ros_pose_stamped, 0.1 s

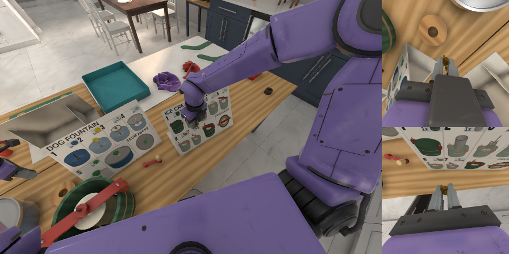R 420 -120 261, 0 0 -100, 47 -88 0, 15. L 420 600 178, 0 0 -100, 62 78 0, 15. Base. Head -16 58. Camera 117 -19 739, 52 -15 -84, -28 -96 0
right_pose: {position: {x: 0.4202, y: -0.1196, z: 0.2607}, orientation: {x: 0.971, y: 0.241, z: 0.001, w: 0.001}}
right_gripper: {position: 0.0152}
left_pose: {position: {x: 0.4196, y: 0.6001, z: 0.1780}, orientation: {x: 0.328, y: 0.945, z: 0.001, w: 0.001}}
left_gripper: {position: 0.0147}
base: {forward: 0.0000, left: 0.0000, turn_left: 0.000}
head: {pan: -0.279, tilt: 1.004}

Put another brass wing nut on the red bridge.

right_pose: {position: {x: 0.4200, y: -0.1195, z: 0.2609}, orientation: {x: 0.971, y: 0.241, z: 0.001, w: 0.001}}
right_gripper: {position: 0.0001}
left_pose: {position: {x: 0.4195, y: 0.6001, z: 0.1780}, orientation: {x: 0.328, y: 0.945, z: 0.001, w: 0.001}}
left_gripper: {position: 0.0002}
base: {forward: -0.0071, left: -0.0001, turn_left: 0.028}
